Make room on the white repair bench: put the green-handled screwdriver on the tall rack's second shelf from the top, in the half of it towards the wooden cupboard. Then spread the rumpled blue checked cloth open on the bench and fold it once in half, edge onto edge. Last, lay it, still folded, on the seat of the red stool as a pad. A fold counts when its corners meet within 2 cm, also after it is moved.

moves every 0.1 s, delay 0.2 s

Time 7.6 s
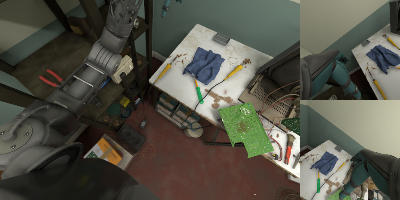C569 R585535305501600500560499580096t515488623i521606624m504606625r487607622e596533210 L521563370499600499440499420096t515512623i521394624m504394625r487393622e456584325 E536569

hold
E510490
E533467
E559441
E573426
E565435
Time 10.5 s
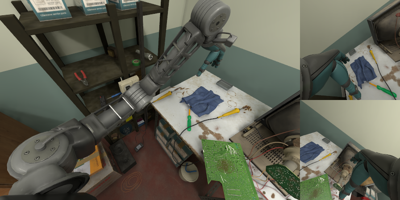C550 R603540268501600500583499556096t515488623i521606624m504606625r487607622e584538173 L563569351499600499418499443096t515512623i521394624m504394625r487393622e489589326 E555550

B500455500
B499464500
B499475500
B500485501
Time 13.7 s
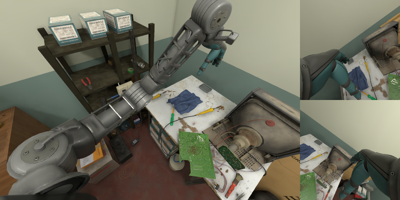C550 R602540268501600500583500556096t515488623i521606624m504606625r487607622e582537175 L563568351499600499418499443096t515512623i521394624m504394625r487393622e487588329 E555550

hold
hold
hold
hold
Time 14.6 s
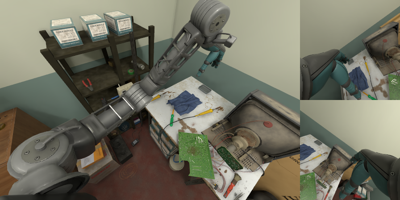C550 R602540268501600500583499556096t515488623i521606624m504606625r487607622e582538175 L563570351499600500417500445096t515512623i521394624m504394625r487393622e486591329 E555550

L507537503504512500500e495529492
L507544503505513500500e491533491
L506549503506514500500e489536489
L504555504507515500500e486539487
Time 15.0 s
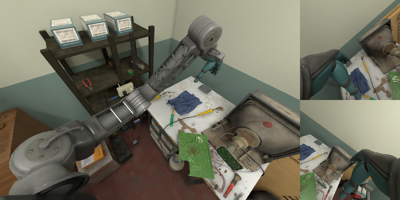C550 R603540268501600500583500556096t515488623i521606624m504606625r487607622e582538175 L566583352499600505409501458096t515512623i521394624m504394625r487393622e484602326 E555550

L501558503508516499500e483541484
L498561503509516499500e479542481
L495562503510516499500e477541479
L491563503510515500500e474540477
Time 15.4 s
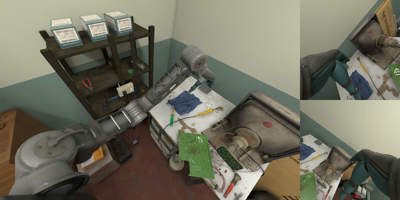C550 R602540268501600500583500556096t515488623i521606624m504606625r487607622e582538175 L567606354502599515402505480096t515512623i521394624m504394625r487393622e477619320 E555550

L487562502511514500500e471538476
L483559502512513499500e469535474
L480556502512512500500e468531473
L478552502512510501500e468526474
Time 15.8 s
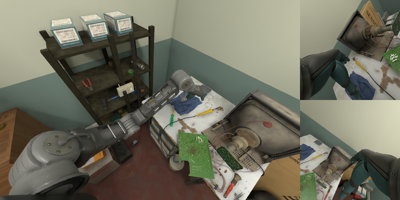C550 R603540268501600500583500556096t515488623i521606624m504606625r487607622e582538175 L563632355508595529400508502096t515512623i521394624m504394625r487393622e465635310 E555550

L477546501512508501500e469523475
L476541501512507501500e471519476
L476535501511507501500e473515478
L478529501509505502500e477511481
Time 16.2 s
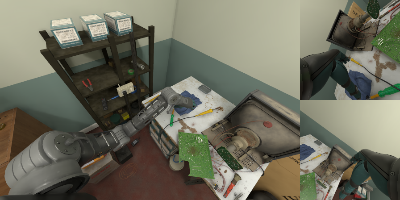C550 R603540268501600500583500556096t515488623i521606624m504606625r487607622e582538175 L554652356513589543402506517096t515512623i521394624m504394625r487393622e453644300 E555550

L482523500508504502500e481508485
L486518500506503501500e485506488
L490512500504502501500e490504492
L495506500502501501500e495502496
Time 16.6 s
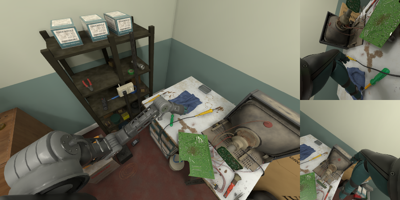C550 R602540268501600500583500556096t515488623i521606624m504606625r487607622e582538175 L546663357515583553403501525096t515512623i521394624m504394625r487393622e444648293 E555550

L499501501
hold
hold
hold
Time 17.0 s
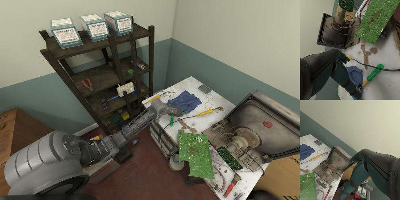C550 R602540268501600500583499556096t515488623i521606624m504606625r487607622e582538175 L544665357515582556403500526096t515512623i521394624m504394625r487393622e443649292 E555550

L500507501t500491501i500509501m500509500r500510500
L501514503t500489501i500512501m500512500r500512500
L501519504t500487501i500514501m500512500r500512500
L501518504t500488500i500511500m500512500r500512500
L501518504t500488500i500511500m500512500r500512500
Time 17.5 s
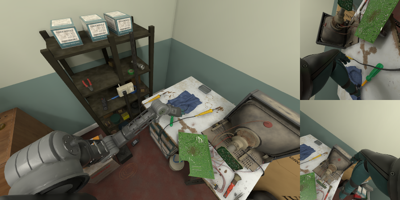C550 R602540268501600500583499556096t515488623i521606624m504606625r487607622e582538175 L544669358515582555403500526083t515503624i521405625m504403625r488403622e443649292 E555550

L501518504t500489500i500510500m500512500r500511500
L501518504i500503500m500502500r500505500
L501517504t500497500i500503500m500504500r500503500
L502517504t500493500i500505500
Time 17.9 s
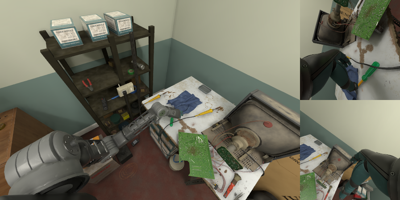C550 R602540268501600500583499556096t515488623i521606624m504606625r487607622e582538175 L544678360515582555403500526055t515488624i521418626m504418625r488417622e442649292 E555550

L502517504t501483498i500511499m500507499e504501497
L501517503t500496500i500503500m500502500r500501500
L501516502500499500500t500505500i500496500m500499500
L501515502i500494500
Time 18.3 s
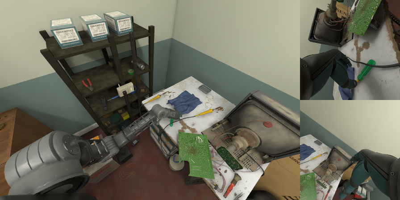C550 R602540268501600500583499556096t515488623i521606624m504606625r487607622e582538175 L545684362515582555403500526039t516478624i521425625m504421625r488419622e443649292 E555550

L501514502
L501514502
L500513502
L500513502
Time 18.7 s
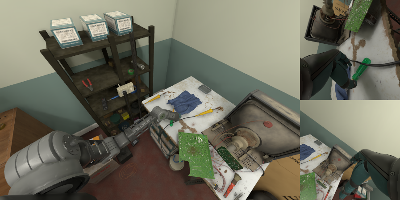C550 R602540268501600500583499556096t515488623i521606624m504606625r487607622e582538175 L545690362514582555403500525051t515486624i521420625m504419625r488419622e444649292 E555550

L500512502
L501508501
hold
hold
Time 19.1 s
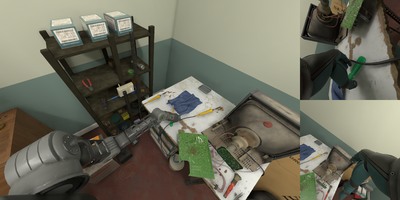C550 R602540268501600500583499556096t515488623i521606624m504606625r487607622e582538175 L545695363514582556403500525051t515486624i521420625m504419625r488419622e445649292 E555550

Lt500494500i500505500m500505500r500505500
hold
Li500505500m500505500r500505500
Lt500496500i500505500m500505500r500505500
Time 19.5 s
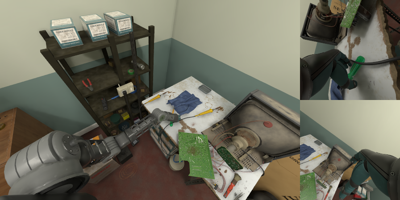C550 R602540268501600500583499556096t515488623i521606624m504606625r487607622e582538175 L546695363514582556403500525047t515484624i521422625m504422625r488421622e445649292 E555550

Lt500496500i500505500m500505500r500505500
Li500505500m500505500r500505500
Lt500496500i500505500m500505500r500505500
Lt500496500i500505500m500505500r500505500
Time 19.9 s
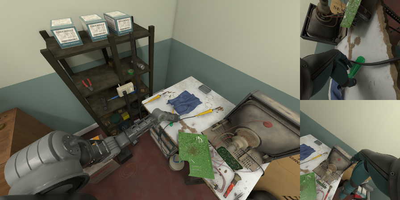C550 R602540268501600500583499556096t515488623i521606624m504606625r487607622e582538175 L546695363514582556403500525035t515478624i521428625m504428625r488428622e445649292 E555550

Lt500496500i500505500m500505500r500505500
Lt500496500i500505500m500505500r500505500
Lt500496500i500505500m500505500r500505500
Lt499496500i500505500m500505500r500505500
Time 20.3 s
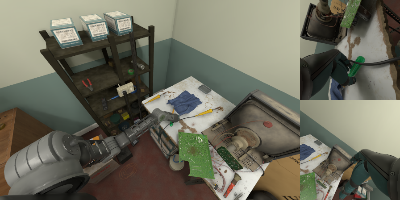C550 R602540268501600500583499556096t515488623i521606624m504606625r487607622e582538175 L546695363514582556403500525025t516474624i521434625m504434625r488434622e445649292 E555550

Lt499495500i500505500m500505500r500505500
Lt499500500i501500500m500505500r500505500
Lt500501500m500505500r500505500
Li500500499m500505500r500505500
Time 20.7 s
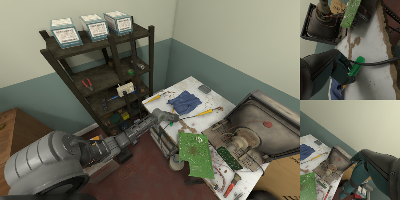C550 R602540268501600500583499556096t515488623i521606624m504606625r487607622e582538175 L546695363514582556403500525018t515472625i521437626m504440625r488440622e445649292 E555550

Lm500505500r500505500
Lt500496499i500502499m500500499r500502500
Lt501485496i500507498m500503498
Lt502475492i499513496m500505496
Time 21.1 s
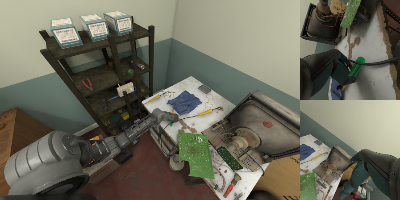C550 R602540268501600500583499556096t515488623i521606624m504606625r487607622e582538175 L546695363514582556403500525017t515474625i521437625m504445626r488446622e445649292 E555550

Lt503469489i499516495m500508496
hold
Lt504472489
hold
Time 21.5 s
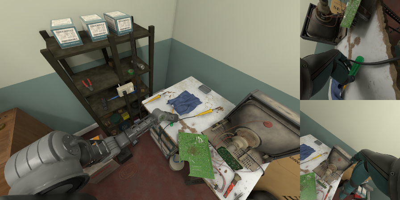C550 R602540268501600500583500556096t515488623i521606624m504606625r487607622e582538175 L546695363514582556403500525014t514469624i521437625m503443626r488446622e445649292 E555550

hold
L498498493502500499500
L496495486506500498500e486504489
L496494485511500497500t504473489i498520493m502511495r500502500e480504489
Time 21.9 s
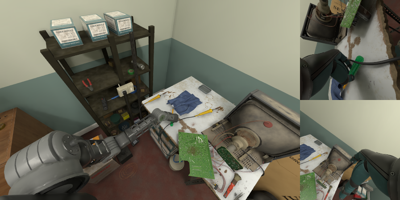C550 R602540268501600500583499556096t515488623i521606624m504606625r487607622e582538175 L545695363514582556403500525013t514467624i521436626m503442626r488446622e444649291 E555550

L497492490516500496500e482504487
L499490495518500496500e486504485
L500490496519500495500e488503486
L500491498520500495500e490502486
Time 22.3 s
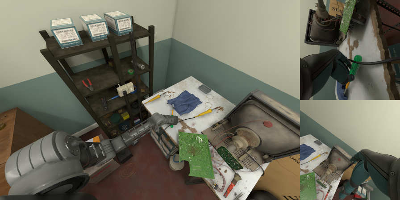C550 R602540268501600500583500556096t515488623i521606624m504606625r487607622e582538175 L544692359518570569403500525012t514467624i521435626m504443626r488447622e437651286 E555550

L499492501519500495500e493502488
L502493509514500497500e499501498
L505495517508500498500e505499509
L507495524504500499500e508497516
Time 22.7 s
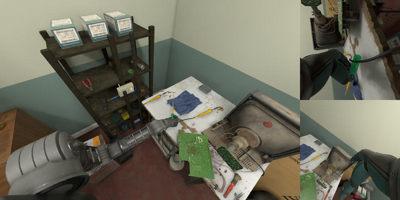C550 R602540268501600500583500556096t515488623i521606624m504606625r487607622e582538175 L544688359522548585403500525012t515467624i520435626m505443626r488448622e434652282 E555550

L506496524e508495518
L505497523501500500500
L505498521
L503499514501500500500
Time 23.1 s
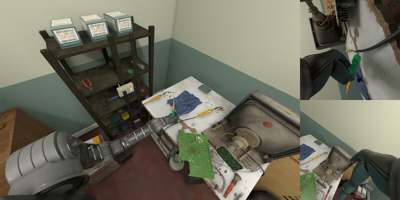C550 R602540268501600500583499556096t515488623i521606624m504606625r487607622e582538175 L547686368523543587403500525012t515467624i520435626m505443626r488448622e437650289 E555550

hold
hold
hold
hold
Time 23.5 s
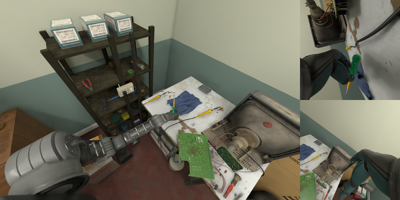C550 R602540268501600500583499556096t515488623i521606624m504606625r487607622e582538175 L548686373523542588403500525012t515467624i520435626m505443626r488448622e439649292 E555550

hold
L500500500
hold
hold
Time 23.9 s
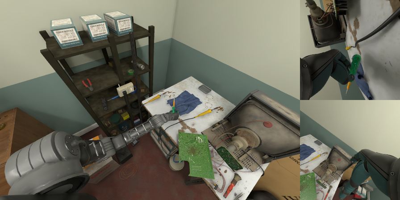C550 R602540268501600500583500556096t515488623i521606624m504606625r487607622e582538175 L548686373523542588403500525012t515467624i520435626m505443626r488448622e439649291 E555550

hold
hold
hold
hold
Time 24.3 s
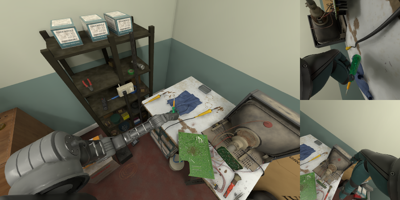C550 R602540268501600500583500556096t515488623i521606624m504606625r487607622e582538175 L548686373523542588403500525012t515467624i520435626m505443626r488448622e439649292 E555550

hold
L486483506496497500500
L472466512492494501500
L464456517489493501500
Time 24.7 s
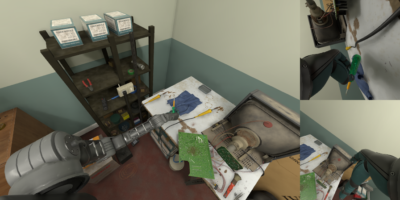C550 R602540268501600500583499556096t515488623i521606624m504606625r487607622e582538175 L548685373523543588403500525012t515467624i520435626m505443626r488448622e437649292 E555550

L464458516489493502500
L463459514490492501500
L460462511490491501500e481494506
L456467508491490501500e481496501
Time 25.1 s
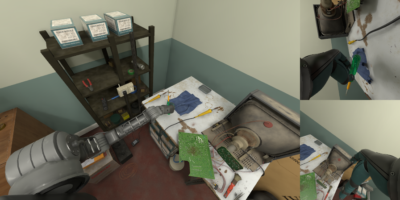C550 R602540268501600500583499556096t515488623i521606624m504606625r487607622e582538175 L533669379513555582401501515012t515467624i520435626m505443626r488448622e426645298 E555550

L453471506492490500500e479497497
L450477502493489500500
L448481499494489500500
L447485497495488499500
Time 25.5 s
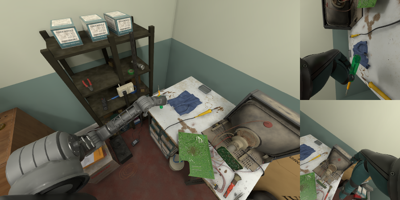C550 R603540268501600500583499556096t515488623i521606624m504606625r487607622e582538175 L514655382502565576400501501012t515467624i520435626m505443626r488448622e417644298 E555550

L447487496495488499500
L447488495496488499500
L447488495496488499500e482499477
L446488495496488499500e484499476
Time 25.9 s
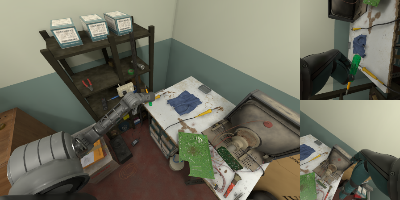C550 R602540268501600500583500556096t515488623i521606624m504606625r487607622e582538175 L492649381491571570401502485012t515467624i520435626m505443626r488448622e407642290 E555550

L446488495495488500500
L446488495495488500500
L446488496495487499500
L446489500496488499500
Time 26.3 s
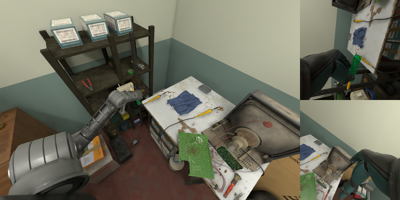C550 R602540268501600500583500556096t515488623i521606624m504606625r487607622e582538175 L469644379480575563405502468012t515467624i520435626m505443626r488448622e399641281 E555550

L447490507496489499500
L450492517497491500500
L455494525498493500500
L461497532499495500500
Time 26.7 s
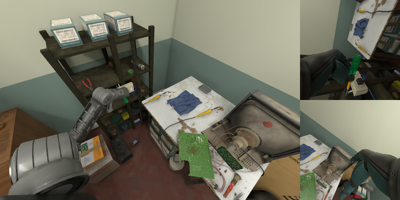C550 R602540268501600500583500556096t515488623i521606624m504606625r487607622e582538175 L447640380472579554412501453012t515467624i520435626m505443626r488448622e394639278 E555550

L465499537499496500500
L467500540499497500500
L468500541
L468500541500498500500
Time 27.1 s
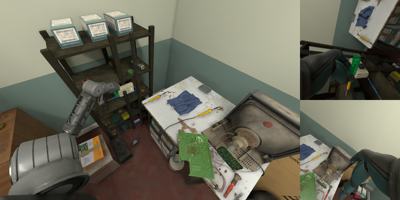C550 R602540268501600500583499556096t515488623i521606624m504606625r487607622e582538175 L431639393469581550415500447012t515467624i520435626m505443626r488448622e392636286 E555550

L469500541500498499500e501490527
L469500541500497499500
L469501541
L468500541500498500500
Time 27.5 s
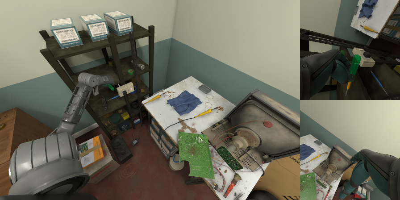C550 R602540268501600500583499556096t515488623i521606624m504606625r487607622e582538175 L418639410468581549416500445012t515467624i520435626m505443626r488448622e392631297 E555550

L468501540499498500500
L472503536499498500500
L478507529500498500500
L488512516
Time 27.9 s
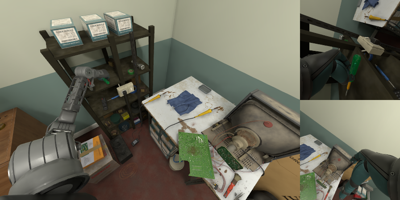C550 R602540268501600500583499556096t515488623i521606624m504606625r487607622e582538175 L405640427467582547418500443012t515467624i520435626m505443626r488448622e392623309 E555550

L496514506
L500510500
hold
Lt504475490m500511495
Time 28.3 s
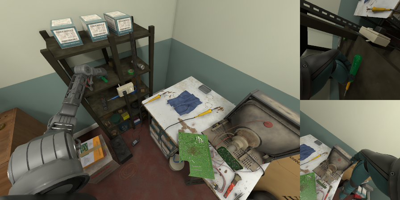C550 R602540268501600500583499556096t515488623i521606624m504606625r487607622e582538175 L401644433467582547419500442012t514467624i520436626m505444625r488448622e394622312 E555550

hold
Lt504481493i500515495m500509496
Lt501493498i500505499m500503499
Lt500501500i500499500m501499500r500499500
Lt500503500i500497500m501496500r500496500
Lt500505500i500495500m501494500r500494500
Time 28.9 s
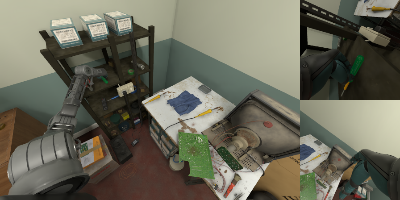C550 R602540268501600500583499556096t515488623i521606624m504606625r487607622e582538175 L401644433467582547419501442012t513466623i520435626m504443626r488448622e394622312 E555550

L500503499t501516501i500487499m500481500r500481500
Li501487499m499485500r500484500
Lt501509500i501494499m499490499
Lt501502500i501502500r500493500
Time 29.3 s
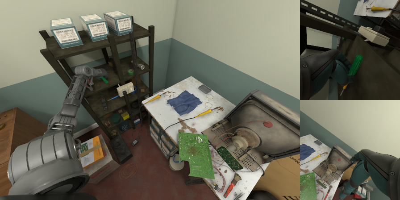C550 R602540268501600500583500556096t515488623i521606624m504606625r487607622e582538175 L401645433467582547419500442032t514475624i520426626m505431626r488436622e394622312 E555550

hold
hold
hold
hold
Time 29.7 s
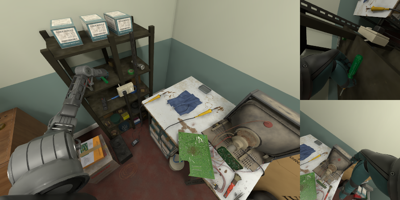C550 R602540268501600500583499556096t515488623i521606624m504606625r487607622e582538175 L401645433467582547419500442040t515481624i521425626m504426625r488425622e394622311 E555550

hold
L500498499
L504488494
L510479487
L520481473
L528490461
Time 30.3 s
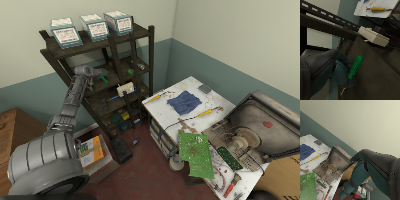C550 R602540268501600500583499556096t515488623i521606624m504606625r487607622e582538175 L402642431467582547419500442040t515481624i521425626m504426625r488425622e393622310 E555550

L533496454
L534496454
L535495456
L535495457
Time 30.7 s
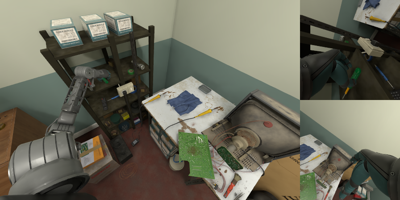C550 R602540268501600500583500556096t515488623i521606624m504606625r487607622e582538175 L415637413466582547419500441040t515481624i521425626m504426625r488425622e391630299 E555550

L538495458498501499500
L540494461498502498500t500495500i500506500m500506500r500506500
L543492467497503498500m500510500
L546491471496503497500t500495500i500506500m500505500r500506500
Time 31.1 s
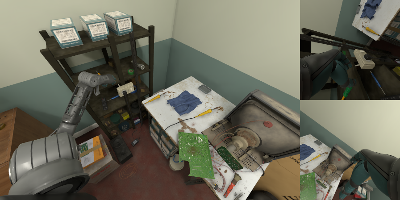C550 R602540268501600500583500556096t515488623i521606624m504606625r487607622e582538175 L428635398467582546418500442040t515481624i521425626m504426625r488425622e392634290 E555550

L549489476495504496500t500496500i500506500m500505500r500506500
L550489479494505495500t500496500
L551488482494506495500t500496500
L551488483494506495500t500498500i500503500
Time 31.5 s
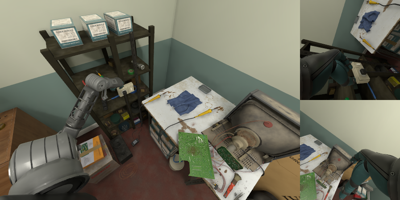C550 R602540268501600500583500556096t515488623i521606624m504606625r487607622e582538175 L447631386473586543416501446026t515475624i521434626m504434625r488434622e396635293 E555550

L552488483494505495500t501490497i500507498m500503499e519498525
L552489483494505495500t500499500i501500500m499500500e521498526
L552488483494505495500i500498500e522497526
L551488483494506495500m500499501
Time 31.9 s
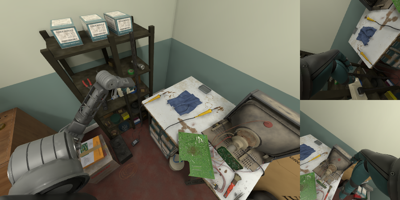C550 R602540268501600500583499556096t515488623i521606624m504606625r487607622e582538175 L469627378482591537412502452015t515468623i521439625m504437625r488435622e403634304 E555550

L551488484494506495500
L552489484494506495500
L552489483494505495500
L551488483495505494500
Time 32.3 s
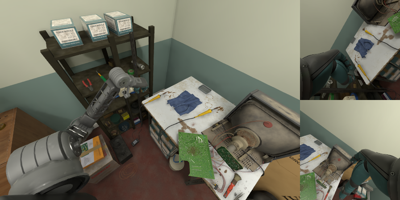C550 R602541268501600500583499556096t515488623i521606624m504606625r487607622e582538175 L490622371490595531409504459020t515471624i521436625m504436626r488435622e413632315 E555550

L551489483495506494500
L551489483494506495500
L552489483494506495500e542497512
L552488483494505494500e544498508
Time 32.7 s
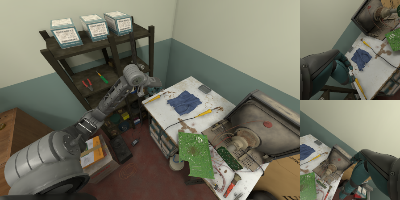C550 R602541268501600500583499556096t515488623i521606624m504606625r487607622e582538175 L512618363499597524406508466020t515471624i521436625m504436626r488435622e427629322 E555550

L552489483494505494500e544497505
L551489483494506495500e543495503
L552489483495506495500
L552489483495505495500
